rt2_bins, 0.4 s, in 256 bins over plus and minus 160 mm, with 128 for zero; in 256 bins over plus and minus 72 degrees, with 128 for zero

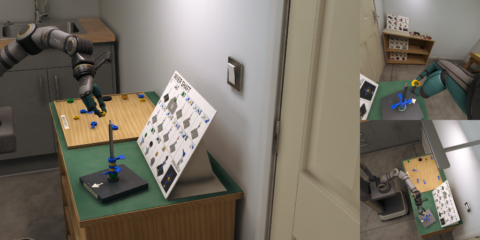R 427 -450 244, 41 -28 -87, -57 -82 0, 9, tips 14 23 104, 13 53 105, 6 36 57. Base. Camera 212 -1771 760, 30 87 -38, 94 -33 0

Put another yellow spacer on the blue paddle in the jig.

0 142 118 122 128 128 128 255 128 128 128 128 128 128 128 128 128 128 128 128
